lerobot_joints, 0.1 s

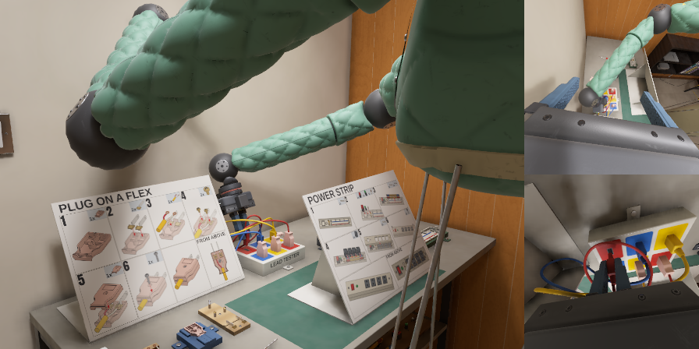R joints 43 50 -68 85 81 -89 -133, 670 -386 84, -41 13 -90, -30 -96 0, 13. L joints 59 -2 -50 80 89 -86 131, 730 -334 529, -39 -68 -62, -88 48 2, 110. Torso joints 944. Base. Camera 74 627 517, 46 -86 -21, -88 -47 0
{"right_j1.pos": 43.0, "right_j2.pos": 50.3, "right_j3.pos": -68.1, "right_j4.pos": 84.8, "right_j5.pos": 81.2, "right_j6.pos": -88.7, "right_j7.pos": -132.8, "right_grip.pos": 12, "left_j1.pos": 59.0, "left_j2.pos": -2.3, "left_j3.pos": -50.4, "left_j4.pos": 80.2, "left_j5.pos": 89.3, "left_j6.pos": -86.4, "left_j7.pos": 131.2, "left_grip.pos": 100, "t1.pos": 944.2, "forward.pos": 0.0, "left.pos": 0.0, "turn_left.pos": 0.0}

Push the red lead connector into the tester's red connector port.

{"right_j1.pos": 43.1, "right_j2.pos": 50.0, "right_j3.pos": -68.1, "right_j4.pos": 84.2, "right_j5.pos": 81.9, "right_j6.pos": -89.4, "right_j7.pos": -133.2, "right_grip.pos": 0, "left_j1.pos": 59.0, "left_j2.pos": -2.3, "left_j3.pos": -50.4, "left_j4.pos": 80.1, "left_j5.pos": 89.4, "left_j6.pos": -86.4, "left_j7.pos": 131.1, "left_grip.pos": 100, "t1.pos": 944.2, "forward.pos": 0.0, "left.pos": 0.0, "turn_left.pos": 0.0}
